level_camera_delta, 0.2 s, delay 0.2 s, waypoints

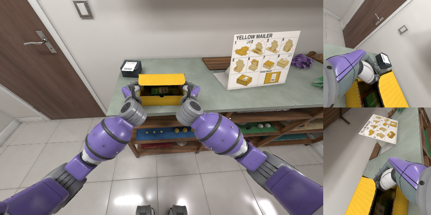R 106 332 436, -42 16 89, 89 24 38, 0, tips 12 39 124, 20 52 125, 3 57 126, -12 56 122. L -111 330 433, 41 15 90, 90 -24 -36, 0, tips 12 -38 124, 22 -50 125, 4 -56 125, -12 -57 122. Base. Head 0 50. Camera 1316, 0 77 64, 100 0 0

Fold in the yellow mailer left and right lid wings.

R495510494504494501501t511541477i499477489m501488494r501490496 L506511495504506499499t511459477i497520489m501512495r501510495 B500500500 E499499
